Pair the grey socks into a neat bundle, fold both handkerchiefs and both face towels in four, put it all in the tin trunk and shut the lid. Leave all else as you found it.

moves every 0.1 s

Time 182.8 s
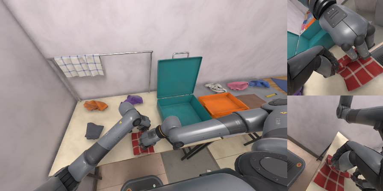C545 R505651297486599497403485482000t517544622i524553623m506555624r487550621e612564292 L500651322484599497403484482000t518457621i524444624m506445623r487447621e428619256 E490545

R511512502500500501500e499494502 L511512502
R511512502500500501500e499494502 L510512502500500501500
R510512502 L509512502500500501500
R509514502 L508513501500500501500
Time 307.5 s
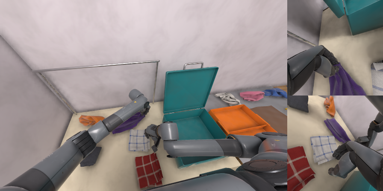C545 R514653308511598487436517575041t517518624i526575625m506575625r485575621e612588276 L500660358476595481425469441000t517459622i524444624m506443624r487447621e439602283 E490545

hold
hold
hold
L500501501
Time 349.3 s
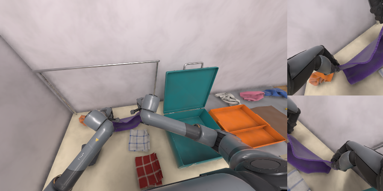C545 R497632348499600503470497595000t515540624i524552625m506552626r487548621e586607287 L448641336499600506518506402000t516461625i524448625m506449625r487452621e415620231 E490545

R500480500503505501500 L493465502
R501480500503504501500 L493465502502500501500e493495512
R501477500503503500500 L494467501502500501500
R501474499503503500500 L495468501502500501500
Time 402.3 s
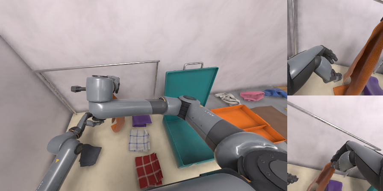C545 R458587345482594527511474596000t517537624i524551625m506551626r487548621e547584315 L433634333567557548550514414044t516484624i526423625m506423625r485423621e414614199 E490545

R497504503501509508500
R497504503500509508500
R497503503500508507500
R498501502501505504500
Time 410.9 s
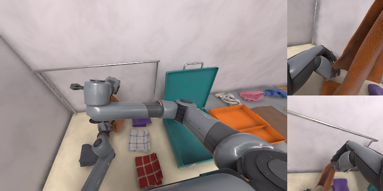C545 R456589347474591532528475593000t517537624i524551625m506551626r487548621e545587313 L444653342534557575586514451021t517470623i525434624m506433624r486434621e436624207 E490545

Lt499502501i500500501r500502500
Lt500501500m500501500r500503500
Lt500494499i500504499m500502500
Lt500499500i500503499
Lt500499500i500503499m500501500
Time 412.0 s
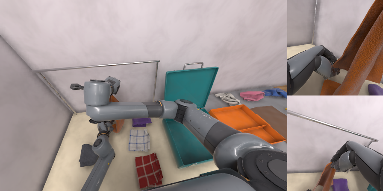C545 R456589347474591532528475593000t517537624i524551625m506551626r487548621e545587313 L444653342534557575586514451012t517467623i525439625m506437624r486440621e436624207 E490545

Lt500501500i500501500m500501500
Lt501493499i500504499m500501500
Lt500498500i500503500m500502500r500502500
Lt500496500i500504500m500504500r500505500
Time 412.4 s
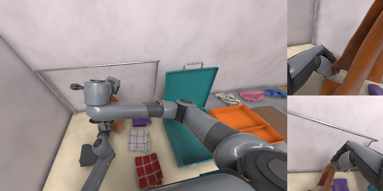C545 R456589347474591532528475593000t516537624i524551625m506551626r487548621e545587313 L444653342534557575586514451005t517463623i524443624m506440624r486441621e436624207 E490545

Lt499498500i500504500m500504500
Lt500497500i500505500m500504500r500505500
Lt500496500i500505500m500504500r500505500
Li499506499m500505500r500505500
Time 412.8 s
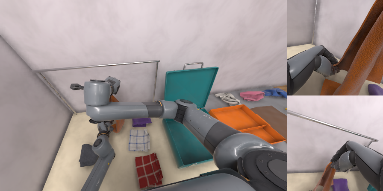C545 R456589347474591532528475593000t516537624i524551625m506551626r487548621e545587313 L444653342534557575586514451001t517462624i524446625m506445624r487448621e436624207 E490545

Lt500494500i499507499m500505500r500505500
Lt500498499i500505499m500505500
Lt500496499i500504499
Lt501487496i499508497m500503498
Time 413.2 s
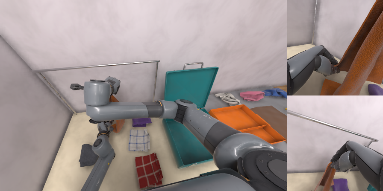C545 R456589347474591532528475593000t516537624i524551625m506551626r487548621e545587313 L444653342534557575586514451000t516463625i524448625m506449625r487452621e436624207 E490545

Lt502479493i499511496m500504497
Lt503474490i499515494m500506496
Li499515494
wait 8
R500497500e501494502 L500497500e500497500
R500491500e501488502 L500491500e500491500
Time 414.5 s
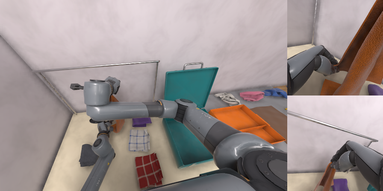C545 R456589347474591532528475593000t516537624i524551625m506551626r487548621e545586313 L444653342534557575586514451000t516462624i524448625m506449625r487452621e436624207 E490545

R500483500e501483500 L500483500e500484500
R500477499e499479500 L500477500e499479500
R500472499e499477501 L500473500e499478500
R500475499e499478500 L500475500e499479500
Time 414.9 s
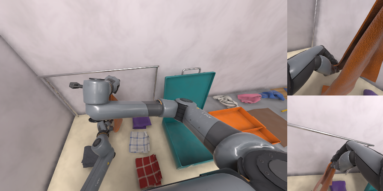C545 R456587347474591532528475593000t516537624i524551625m506551626r487548621e544587314 L444651342534557575586514451000t516462624i524448625m506449625r487452621e436625207 E490545

R500479500e500480500 L500479500e500479500
R500479500e500479500 L500479500e500479500
R500479500e501479500 L501479500e500479500
R500479500e501479500 L501480499e500479500
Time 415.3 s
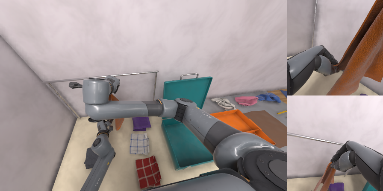C545 R456587347474591532528476593000t516537624i524551625m506551626r487548621e544587314 L444652342534557575586514451000t516462624i524448625m506449625r487452621e436625207 E490545

R501480500e501480500 L500480499e500479500
R501479500e501479500 L500479500e500479500
R500480500e501480500 L500480500e501479500
R500484500e501481499 L500485500e502479501
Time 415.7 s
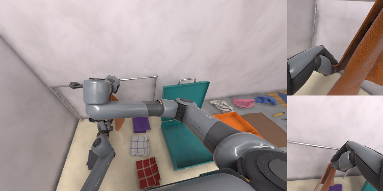C545 R456587347474591532528475593000t516537624i524551625m506551626r487548621e544587314 L444652342534557575586514451000t516462624i524448625m506449625r487452621e436625207 E490545

R500492500e502488499 L500492500e501486500
R500498500 Le500495500
hold
hold
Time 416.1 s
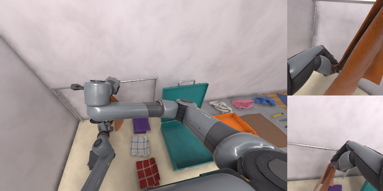C545 R456589347474591532528475593000t516537624i524551625m506551626r487548621e545586313 L444654342534557575586514451000t516462624i524448625m506449625r487452621e436624207 E490545

hold
hold
hold
R500499499
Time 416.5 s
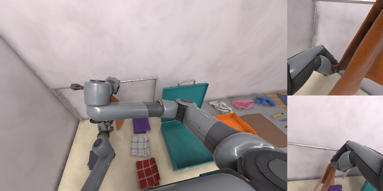C545 R456589347474591532528475593000t516537624i524551625m506551626r487548621e545586313 L444653342534557575586514451000t516462624i524448625m506449625r487452621e436624207 E490545

hold
hold
hold
hold
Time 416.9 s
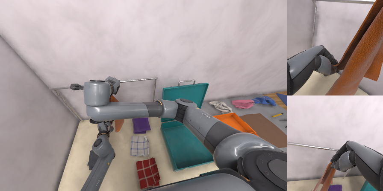C545 R456589347474591532528475593000t516537624i524551625m506551626r487548621e545586313 L444653342534557575586514451000t516462624i524448625m506449625r487452621e436624207 E490545

R504506499499498501500 L492494498498500500500
R508513499499496501500 L483489496496500500500
R509517499499495500500 L481487495496500501500
R509516498499494500500 L481487495496499501500
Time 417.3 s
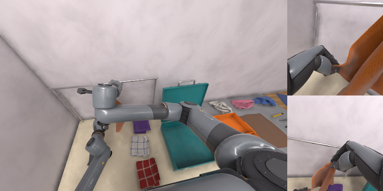C545 R459594346472592529522477595000t517537624i524551625m506551626r487548621e550589312 L438649340533561572586512450000t516462624i524448625m506449625r487452621e431623206 E490545

R509516498499495501500 L480487495496499501500
R509517498498495501500 L481487496496499501500
R508517499498495500500e520505496 L481487496496499501500
R508515499499495500500 L482488496496500501500
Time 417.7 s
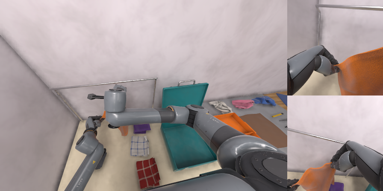C545 R462601346469592525516479596000t517537624i524551625m506551626r487548621e558593310 L430645339532565569587511451000t516462624i524448625m506449625r487452621e423620205 E490545

R505509499 L489493497
hold
hold
L500500500
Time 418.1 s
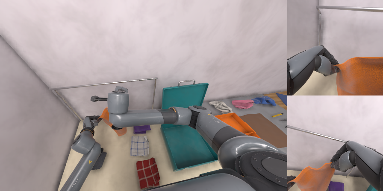C545 R463603345468592524513479597000t517537624i524551625m506551626r487548621e561593309 L427643338531566568586510450000t516462624i524448625m506449625r487452621e420619205 E490545

hold
hold
hold
hold
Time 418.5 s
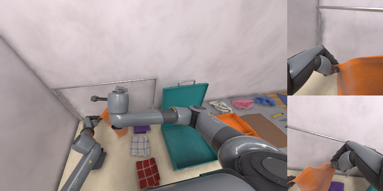C545 R463603345469592524514479597000t517537624i524551625m506551626r487548621e561593309 L427643338531566568586510450000t516462624i524448625m506449625r487452621e420619205 E490545

hold
hold
hold
hold
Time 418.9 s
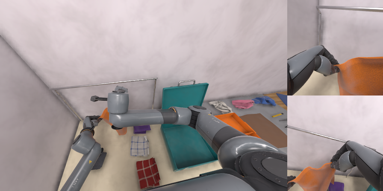C545 R463603345469592524514479597000t517537624i524551625m506551626r487548621e561593309 L427643338531566568586510450000t516462624i524448625m506449625r487452621e420619205 E490545

hold
hold
hold
hold
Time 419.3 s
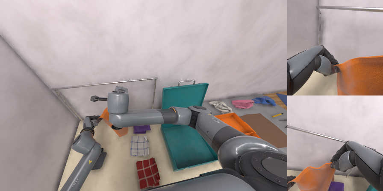C545 R463603345469592524514479597000t517537624i524551625m506551626r487548621e561593309 L427643338531566568586510450000t516462624i524448625m506449625r487452621e420619205 E490545

hold
hold
hold
hold
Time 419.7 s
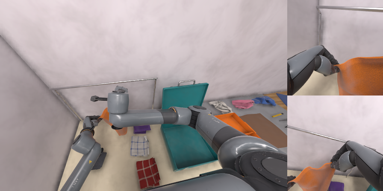C545 R463603345469592524514479597000t517537624i524551625m506551626r487548621e561593309 L427643338531566568586510450000t516462624i524448625m506449625r487452621e420619205 E490545

hold
hold
hold
hold
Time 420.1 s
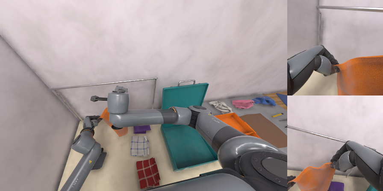C545 R463603345469592524514479597000t517537624i524551625m506551626r487548621e561593309 L427643338531566568586510450000t516462624i524448625m506449625r487452621e420619205 E490545

hold
hold
hold
hold
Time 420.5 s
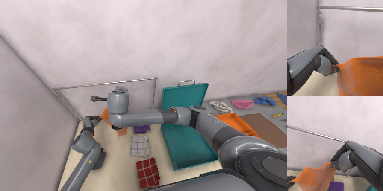C545 R463603345469592524514479597000t517537624i524551625m506551626r487548621e561593309 L427643338531566568586510450000t516462624i524448625m506449625r487452621e420619205 E490545

hold
hold
hold
hold
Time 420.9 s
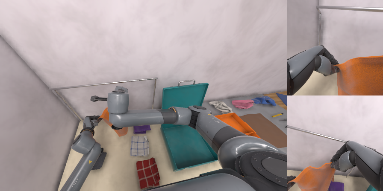C545 R463603345469592524514479597000t517537624i524551625m506551626r487548621e561593309 L427643338531566568586510450000t516462624i524448625m506449625r487452621e420619205 E490545

hold
hold
hold
hold
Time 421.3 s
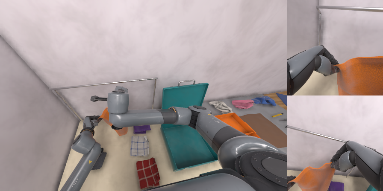C545 R463603345469592524514479597000t517537624i524551625m506551626r487548621e561593309 L427643338531566568586510450000t516462624i524448625m506449625r487452621e420619205 E490545

hold
hold
hold
R504506499500497500500 L494493499494499503500e484496506
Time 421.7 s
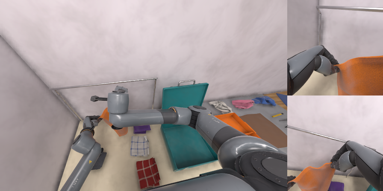C545 R463603345468592524513479597000t517537624i524551625m506551626r487548621e561593309 L427643338531567567586510451000t516462624i524448625m506449625r487452621e420619205 E490545

R507512499499495500500 L489486497488499506500
R508515499499494500500 L488483497486500507500
R507515499499494500500 L488483497486500507500
R507514498500494500500 L488483497486500507500
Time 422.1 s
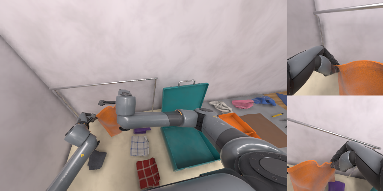C545 R466609345467592520505481598000t517537624i524551625m506551626r487548621e568595307 L421637336523582553586509449000t516462624i524448625m506449625r487452621e410616211 E490545

R507514498500494500500 L488484497486500506500
R508514499499494500500e518499495 L487484497486500506500
R507513499499495500500e517499495 L488485497487500506500
R504508499e510500497 L493490498492500504500
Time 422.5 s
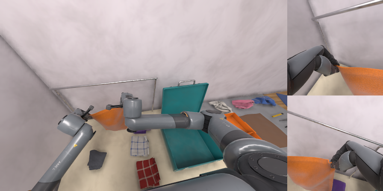C545 R469615344465592517497481598000t516538624i524551625m506550626r487548621e575595305 L416631334515592536585506448000t516462624i524448625m506449625r487452621e404614219 E490545

R502503499500499500500
hold
hold
R500500500
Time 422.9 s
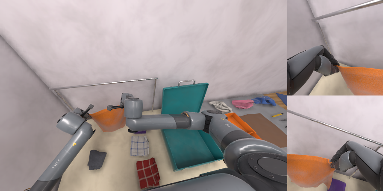C545 R469615344465592516496481598000t516538624i524551625m506550626r487548621e576595305 L415630334515592535585506448000t516462624i524448625m506449625r487452621e403613221 E490545

hold
hold
hold
hold
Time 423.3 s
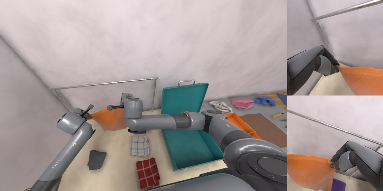C545 R469615344465592516496481598000t516538624i524551625m506550626r487548621e576595304 L415630334515592535585506448000t516462624i524448625m506449625r487452621e403613221 E490545

hold
hold
hold
hold
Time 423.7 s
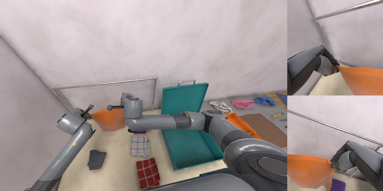C545 R469615344465592516496481598000t516538624i524551625m506550626r487548621e576595304 L415630334515592535585506448000t516462624i524448625m506449625r487452621e403613221 E490545

hold
hold
hold
hold
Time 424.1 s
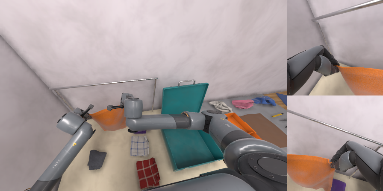C545 R469615344465592516496481598000t516538624i524551625m506550626r487548621e576595304 L415630334515592535585506448000t516462624i524448625m506449625r487452621e403613221 E490545

hold
hold
hold
hold
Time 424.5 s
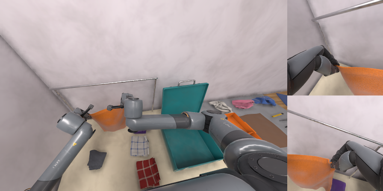C545 R469615344465592516496481598000t516538624i524551625m506550626r487548621e576595304 L415630334515592535585506448000t516462624i524448625m506449625r487452621e403613221 E490545

hold
hold
hold
hold
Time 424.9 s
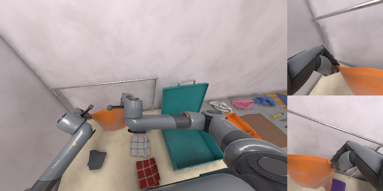C545 R469615344465592516496481598000t516538624i524551625m506550626r487548621e576595304 L415630334515592535585506448000t516462624i524448625m506449625r487452621e403613221 E490545

hold
hold
hold
hold
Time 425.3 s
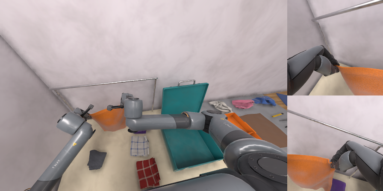C545 R469615344465592516496481598000t516538624i524551625m506550626r487548621e576595304 L415630334515592535585506448000t516462624i524448625m506449625r487452621e403613221 E490545

hold
hold
hold
hold
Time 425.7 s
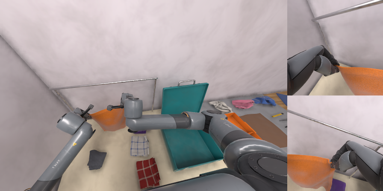C545 R469615344465592516496481598000t516538624i524551625m506550626r487548621e576595304 L415630334515592535585506448000t516462624i524448625m506449625r487452621e403613221 E490545

hold
hold
hold
hold
